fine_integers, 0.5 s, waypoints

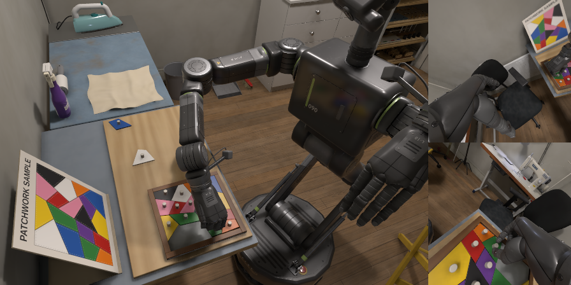R 514 21 45, 0 0 -100, 11 99 0, 4, tips 15 33 125, 16 60 126, 7 44 67, -10 41 60, -22 40 53. L 390 282 396, 0 0 -100, -100 0 0, 96, tips 15 12 123, 21 -106 124, 4 -106 125, -13 -107 122, -28 -104 102. Camera 810 354 819, -45 -55 -71, -80 60 5
51359,2117,4513,-1668,-31347,15,426,1514,3275,12467,1577,6032,12579,674,4369,6656,-993,4076,5950,-2159,4026,5343,38953,28167,39611,-22222,22186,2,9600,1506,1198,12309,2108,-10566,12423,398,-10620,12530,-1253,-10689,12155,-2814,-10438,10221

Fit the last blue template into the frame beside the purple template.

51657,-5111,7375,-7834,-30435,16,1598,1492,2514,12466,1480,6782,12576,579,4458,7161,-992,4125,6315,-2179,4023,5686,38939,28147,39625,-22219,22183,1,9600,1506,1198,12309,2108,-10566,12423,398,-10620,12529,-1253,-10689,12155,-2814,-10438,10221
